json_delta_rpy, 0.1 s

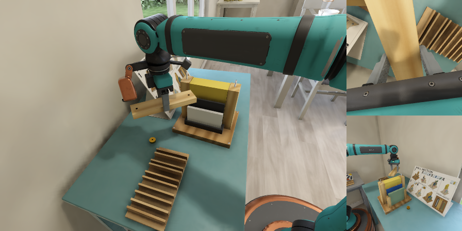R 648 -116 223, 0 1 -100, -70 72 0, 55. Camera 396 282 581, 36 -65 -67, -90 -42 -7

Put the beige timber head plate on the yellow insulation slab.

{"arm": {"position": {"x": -10.7, "y": -16.2, "z": 9.8}, "rotation": {"roll": 0.0, "pitch": 0.0, "yaw": -4.0}, "grip": 0.36}}
